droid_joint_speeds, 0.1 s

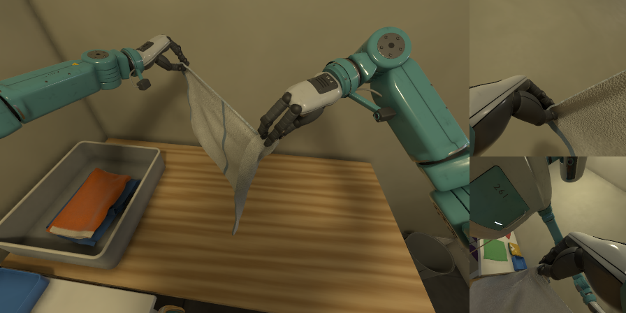R joints 63 22 -39 87 120 -90 -70, 395 -27 523, -9 56 -83, -59 64 50, 0, tips 16 39 125, 22 51 126, 5 49 125. L joints 86 43 -87 65 -13 10 105, 710 224 521, 60 -45 -66, -62 27 -74, 0, tips 15 -36 125, 22 -51 126, 5 -48 125. Torso joints 490. Base. Head 6 46. Camera 103 8 769, 69 7 -72, 10 -99 0

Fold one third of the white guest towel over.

[-0.02, 0.00, 0.00, -0.01, -0.01, 0.00, -0.03, 1.00, 0.000, 0.000, 0.000, 0.000, 0.000, 0.000, 0.000, 0.000, 0.000, -0.03, -0.04, 0.04, -0.09, 0.00, 0.10, -0.03, 1.00, 0.000, 0.000, 0.000, 0.000, 0.000, 0.000, 0.000, 0.000, 0.000, 0.000, 0.000, 0.000, 0.00, 0.00, 0.00]
